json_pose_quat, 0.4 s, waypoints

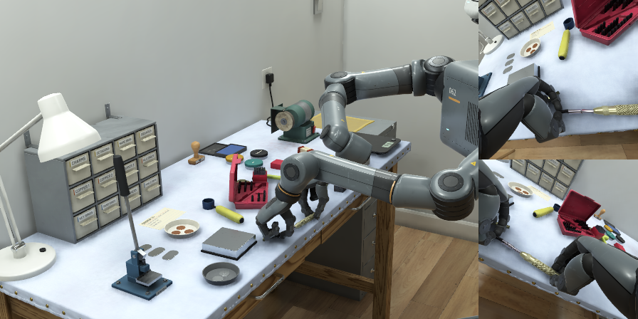R 539 -45 17, 11 9 -99, 64 -77 0, 7, tips 17 32 123, 24 56 124, 6 56 124, -14 42 56. L 657 51 2, -26 1 -97, -88 40 24, 0, tips 18 -36 107, 24 -52 109, 6 -44 67, -13 -41 60. Camera 1025 1454 760, -18 -92 -35, -98 20 -4
{"right": {"position": [0.539, -0.045, 0.017], "rotation": [0.024, -0.938, -0.340, -0.065], "gripper": 0.007, "thumb": [0.017, 0.032, 0.123], "index": [0.024, 0.056, 0.124], "middle": [0.006, 0.056, 0.124], "ring": [-0.014, 0.042, 0.056]}, "left": {"position": [0.657, 0.051, 0.002], "rotation": [0.104, 0.540, -0.832, -0.076], "gripper": 0.000, "thumb": [0.018, -0.036, 0.107], "index": [0.024, -0.052, 0.109], "middle": [0.006, -0.044, 0.067], "ring": [-0.013, -0.041, 0.060]}}

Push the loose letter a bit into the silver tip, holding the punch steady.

{"right": {"position": [0.539, -0.045, 0.014], "rotation": [0.021, -0.939, -0.339, -0.063], "gripper": 0.000, "thumb": [0.020, 0.059, 0.111], "index": [0.024, 0.043, 0.118], "middle": [0.006, 0.041, 0.117], "ring": [-0.013, 0.041, 0.057]}, "left": {"position": [0.658, 0.051, 0.002], "rotation": [0.103, 0.529, -0.839, -0.077], "thumb": [0.018, -0.039, 0.107], "index": [0.024, -0.049, 0.107], "middle": [0.006, -0.044, 0.069]}}
